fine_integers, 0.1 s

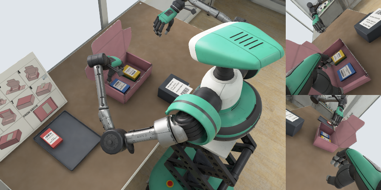R 506 -295 119, 5 21 -98, 26 94 21, 33, tips 15 23 125, 21 71 125, 4 71 126, -13 71 122, -28 74 110. L 500 119 143, 7 1 -100, -9 100 0, 73, tips 15 -3 125, 21 -91 125, 4 -91 125, -12 -91 121, -27 -90 109. Base. Camera -107 746 1164, 34 -49 -80, -80 -60 3
50606,-29496,11906,4231,30716,3298,3292,1492,2275,12470,2124,7074,12490,431,7060,12568,-1291,7138,12161,-2779,7394,10964,50021,11877,14336,-1413,30664,58,7269,1523,-292,12456,2124,-9052,12531,382,-9071,12546,-1228,-9099,12137,-2702,-8963,10896,0,0,0

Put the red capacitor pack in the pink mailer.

50605,-29508,11887,4230,30720,3291,3310,1497,2250,12474,2124,7078,12488,432,7057,12571,-1289,7143,12158,-2789,7395,10963,49745,18330,14203,-1662,30422,256,7297,1516,-320,12458,2120,-9066,12530,383,-9115,12538,-1225,-9113,12137,-2793,-9320,10750,-3,-11,6
